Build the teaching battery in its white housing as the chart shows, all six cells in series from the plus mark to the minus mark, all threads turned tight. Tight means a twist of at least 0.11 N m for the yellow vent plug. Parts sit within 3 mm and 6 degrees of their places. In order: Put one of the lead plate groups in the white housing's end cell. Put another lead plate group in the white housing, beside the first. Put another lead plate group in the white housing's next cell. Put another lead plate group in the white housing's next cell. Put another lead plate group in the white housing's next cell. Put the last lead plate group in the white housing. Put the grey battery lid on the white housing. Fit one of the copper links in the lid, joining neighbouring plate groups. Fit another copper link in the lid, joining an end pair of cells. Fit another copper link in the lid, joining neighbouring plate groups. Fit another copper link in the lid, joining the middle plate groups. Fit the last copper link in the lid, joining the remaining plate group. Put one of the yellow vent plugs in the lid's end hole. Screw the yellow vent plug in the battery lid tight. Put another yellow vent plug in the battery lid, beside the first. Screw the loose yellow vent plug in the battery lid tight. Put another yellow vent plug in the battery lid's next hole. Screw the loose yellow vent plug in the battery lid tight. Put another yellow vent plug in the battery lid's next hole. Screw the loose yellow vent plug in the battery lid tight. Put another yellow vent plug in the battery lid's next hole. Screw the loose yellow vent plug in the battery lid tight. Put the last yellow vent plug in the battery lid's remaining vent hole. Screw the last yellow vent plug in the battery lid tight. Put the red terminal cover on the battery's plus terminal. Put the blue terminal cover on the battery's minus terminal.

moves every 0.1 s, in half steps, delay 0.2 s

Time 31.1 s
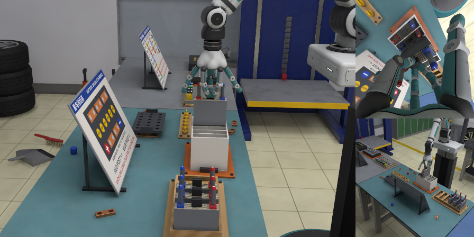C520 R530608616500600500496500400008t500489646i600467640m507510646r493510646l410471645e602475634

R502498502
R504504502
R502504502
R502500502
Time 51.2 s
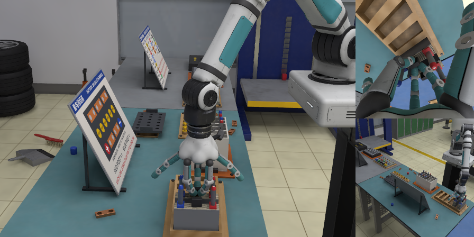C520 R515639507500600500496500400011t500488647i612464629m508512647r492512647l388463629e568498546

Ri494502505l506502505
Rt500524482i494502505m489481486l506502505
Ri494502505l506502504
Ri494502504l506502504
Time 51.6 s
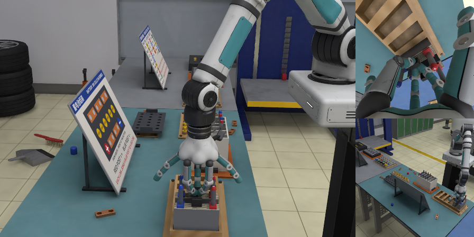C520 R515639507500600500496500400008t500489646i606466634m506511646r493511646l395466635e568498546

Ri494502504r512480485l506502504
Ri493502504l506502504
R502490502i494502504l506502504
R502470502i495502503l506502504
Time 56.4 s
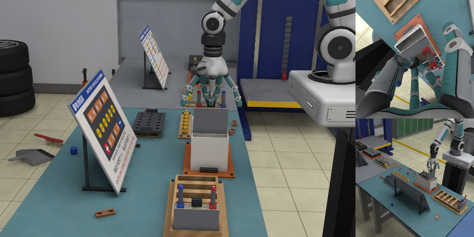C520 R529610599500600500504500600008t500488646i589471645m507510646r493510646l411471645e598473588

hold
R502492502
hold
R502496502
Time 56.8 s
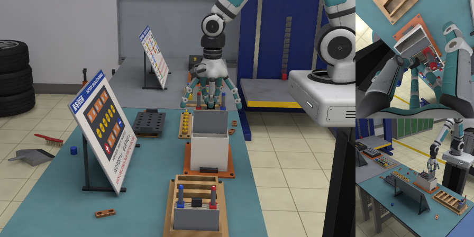C520 R529611599500600500504500600008t500488646i589471645m507510646r493510646l411471645e597473588

R502512502
R502532502
R502546502
R502548502
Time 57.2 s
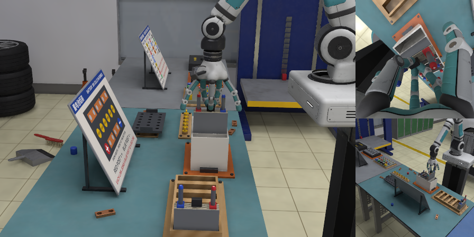C520 R529616599500600500504500600008t500488646i589471645m507510646r493510646l411471645e593474588

R504548502
R504548502
R502542502
R502532502m494480487
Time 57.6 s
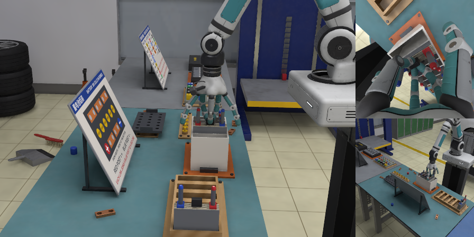C520 R529628600500600500504500600008t500488646i589471645m507510646r493510646l411471645e582479590

R504514502
hold
hold
hold
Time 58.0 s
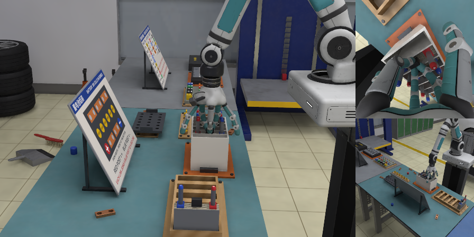C520 R529634600500600500504500600008t500488646i589471645m507510646r493510646l411471645e577481591

R500496500t500520486m495484490r506483489
Rt500507496m498494497r502494497
Rt500499500m500501500r500501500
Rm501501500
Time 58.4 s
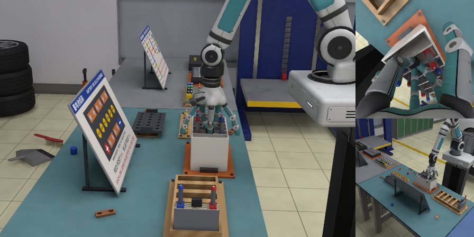C520 R529634600500600500504500600009t500488647i589471645m507510646r493510646l411471645e577481591

Rr499501500
R504494500t500497500i508498496m502503500r498503500l492497496
R504478502t500493500i515495491m504506500r496505500l488496493
R504458498t500490500i516495490m506508500r494508500l484495490
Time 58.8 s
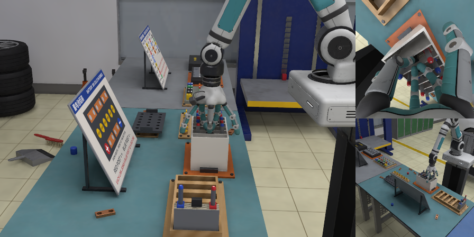C520 R529633600500600500504500600012t500487647i591470644m508511646r492511646l409471644e577481591

R501448484i515495490l486495490
R497450466m503503501l489496492
R492472434i506498495l493498494
R489498404i503499497l496499497
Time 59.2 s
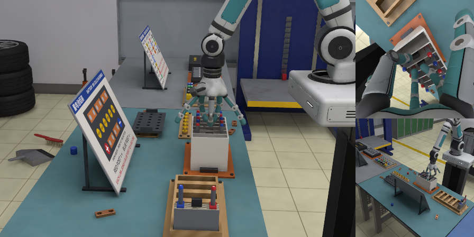C520 R528623596500600500504500600030t500477646i609464632m513519646r486519646l391465633e586477588

R486510389
R486510387i502500499
R488510390
R487510390
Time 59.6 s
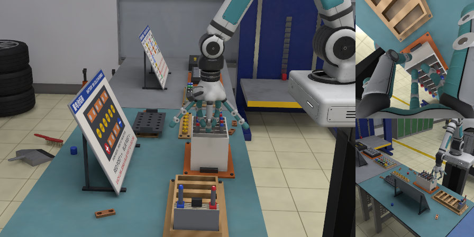C520 R525624573500600501504499600031t500477647i612463630m514519647r486519646l387464629e583478580

R489512390
R487512390
R487510390
R487510390
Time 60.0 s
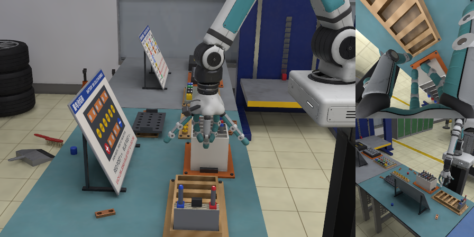C520 R522627549500600501504499600031t500477647i613464629m514519647r486519646l387464629e579482569

R487510390
R487512390
R488512390
R487510392
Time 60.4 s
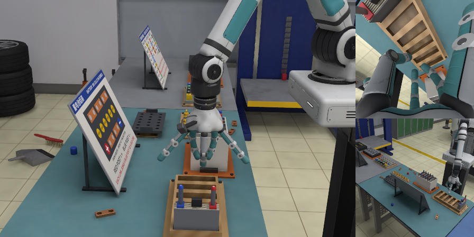C520 R519629524500600501504499600031t500477647i613464629m514519647r486519646l387464629e574487557

R487508398
R489508406
R492506426
R496502450
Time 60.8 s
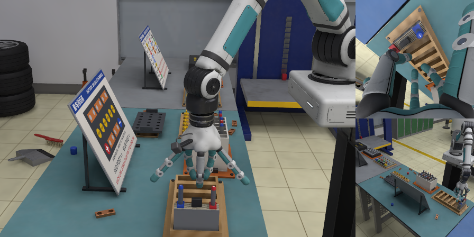C520 R516632501500600501504499600031t500477647i613464629m514519647r486519646l387464629e571495545

R499500476
hold
R502498502
hold
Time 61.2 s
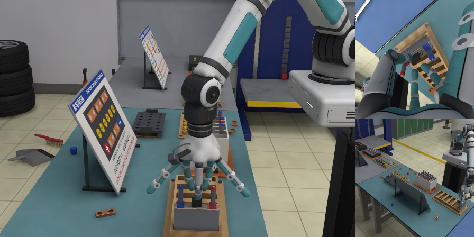C520 R515633493500600501504499600031t500477647i613464629m514519647r486519646l387464629e570498541

hold
hold
R500512504t500503500m497497500r502498500
R498524504t500505500m497496500r503497500
R498528504t500505500m497496500r503496500
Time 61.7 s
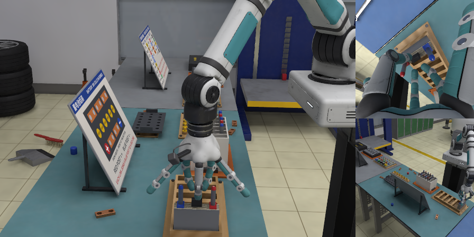C520 R515634494500600500504500600030t500477647i613464629m514518647r486519646l387464629e570499541

R500522502t500505500m497495500r502496500
R502510502t500505500m497495500r502496500
Rt500505500m496495499r503496500
Rt500505500m499499499r503496500
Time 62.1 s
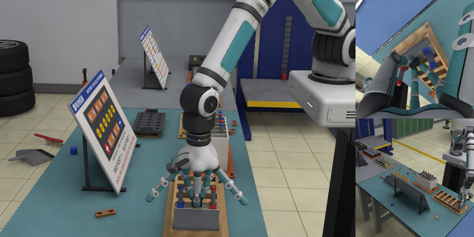C520 R514639494500600500504500600018t500484647i613464629m510513647r489515647l387464629e568502540

R502498502t500505500r503496500
Rt500501499m499498499r501499499
Rt500510494i497500502m493490495r505493495l501500501
Rt500519487i494502505m488483489r510485489l504501503
Rt500525482i494502505m486479484r513481485l507502506
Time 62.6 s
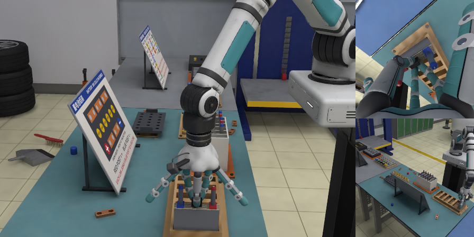C520 R515639494500600500504500600013t500487647i613464629m509513647r491512647l387464630e568502540

Ri494502505
Ri494502505l506502505
Ri494502505l506502505
Ri494502504r511482486l506502505
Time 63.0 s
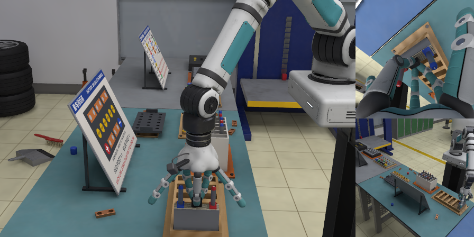C520 R515639494500600500504500600008t500489646i606466635m507511646r493511646l394465635e568502540

Ri494502504m488480485l505502504
R502492502i494502504l502501501
R502472502i493502504
R502446502
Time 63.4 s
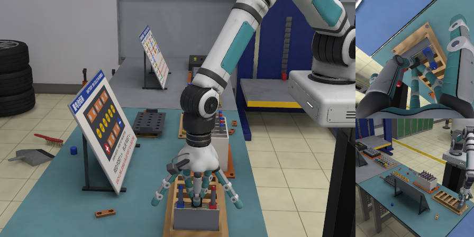C520 R515639494500600500504500600008t500489646i598468640m507511646r493511646l400468640e568502540

R502424512
R507412528i497501501m489480485r510482487
R510426560
R513448586i497501501l496498497
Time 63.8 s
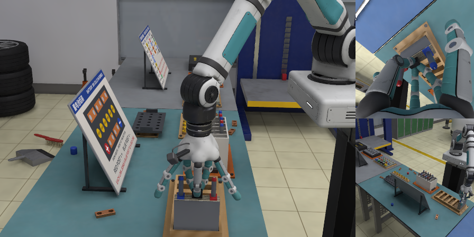C520 R515628496500600500504500600008t500489646i592470644m507511646r493511646l405469643e573494545

R515462601
R515462603
R517460601
R517462601
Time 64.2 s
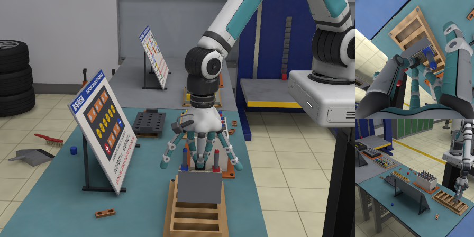C520 R517619514500600500504500600008t500489646i589471645m507510646r494511646l405469643e580484558

R517464603t500525482m490479485r509481487
R515464603
R515468603
R517472605
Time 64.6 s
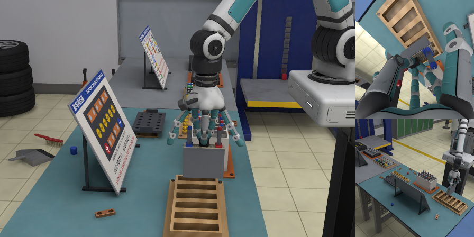C520 R521612536500600500504500600008t500488646i589471645m507510646r494510646l405469643e588477569

R517476605
R517478607
R517484607
R515488607r508481487
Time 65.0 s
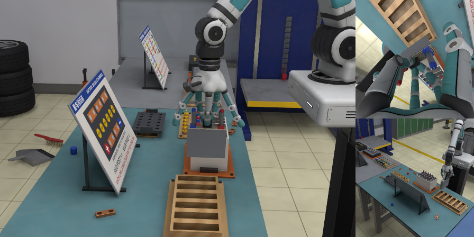C520 R524608558500600500504500600008t500488646i589471645m507510646r494510646l405469643e596473578

R515490605
R515492599
R511492580
R510492558
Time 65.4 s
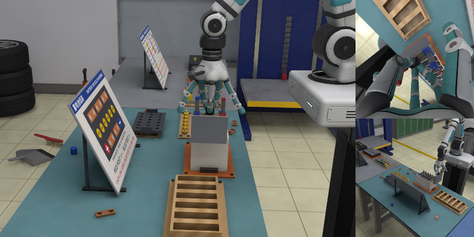C520 R527607581500600499504501600008t500488646i589471645m507510646r494510646l405469643e600472584

R505492530
R502492510m491479485r507481487
hold
hold
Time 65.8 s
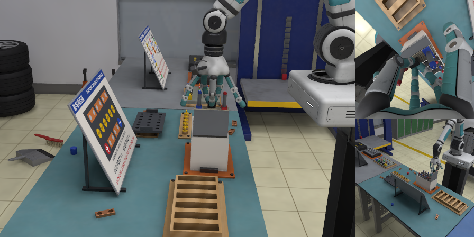C520 R529607591500600500504500600008t500488646i589471645m507510646r494510646l405469643e600472585

R502494500
hold
R502494502
R502494502
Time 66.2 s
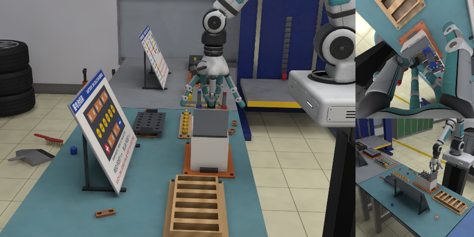C520 R529607591500600500504500600008t500488646i589471645m507510646r493510646l405469643e600472585

R502496502
R502496502
R502498502t501526481m492478485r506481487
R502500502
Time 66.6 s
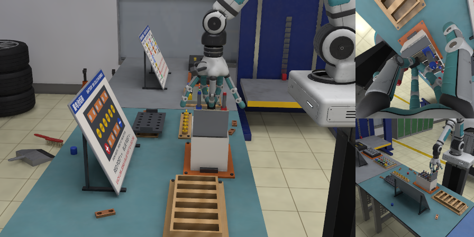C520 R529608591500600500504500600008t500488646i589471645m507510646r493510646l405469643e599472585

R502502502
R502504502
R502500500
hold
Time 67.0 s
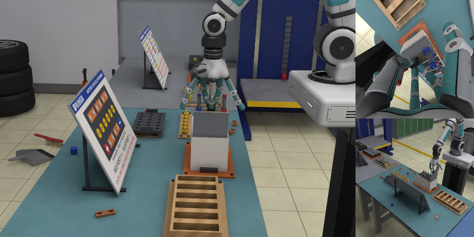C520 R529610591500600500504500600008t500488646i589471645m507510646r493510646l405469643e598473586

hold
R502492502
R502496502t501526480r505481488
R502514502
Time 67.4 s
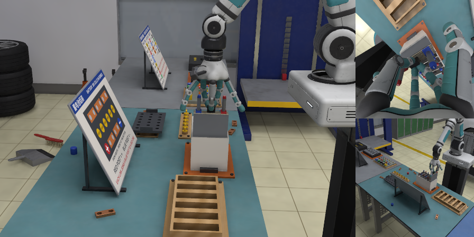C520 R529611591500600500504500600008t500488646i589471645m507510646r493510646l405469643e597473586

R502534502
R502546502
R502548502
R502550502
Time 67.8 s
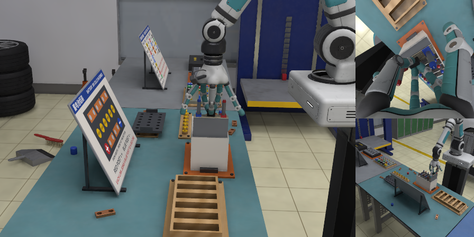C520 R528617591500600500504500600008t500488646i589471645m507510646r493510646l405469643e590475586

R502548500
R502542500
R502532502
R502516502t501526480m493478485r504481488
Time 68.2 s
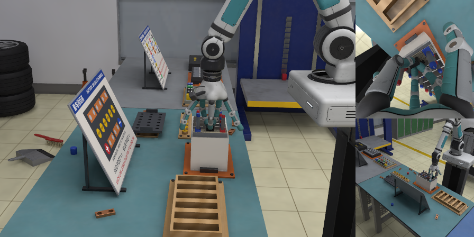C520 R528630591501600500504500600008t500488646i589471645m507510646r493510646l405469643e579480587

hold
hold
hold
R502496500t500514492m496489494r503491495l498499499
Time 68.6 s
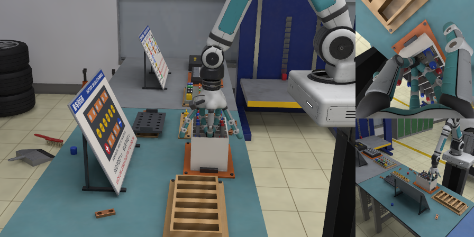C520 R528634591500600500504500600008t500488646i589471645m507510646r493510646l405469643e576481587

Rt500499500m500499500r500499500l499500500
Rm501500500r499500500
Rt500499500m501501500r499500500
Rt500499500i502499499r499501500
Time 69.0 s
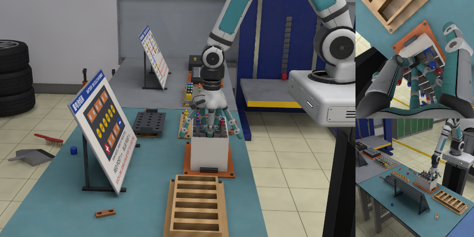C520 R528633591500600500504500600010t500487647i589471645m507510647r492511646l405469643e577481587

R502496502t500495500i511497494m503504500r497504500l493498495
R502480502t500491500i516495491m505507500r495507500l491497494
R504464502t500490500i515495490m505508500r495508500l486496490
R504460500t500494500i512496491l489497492
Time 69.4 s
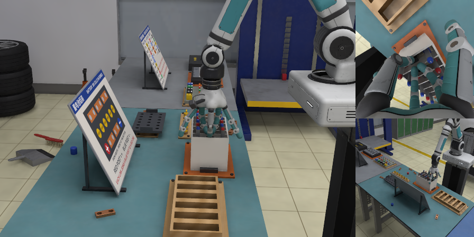C520 R528632591500600500504500600018t500482646i598468640m510513646r490513646l403468642e578480587

R502464500i508497493r498503501l494498495
R502478502i506498495l496498496
Rl495498495
Rl495498495
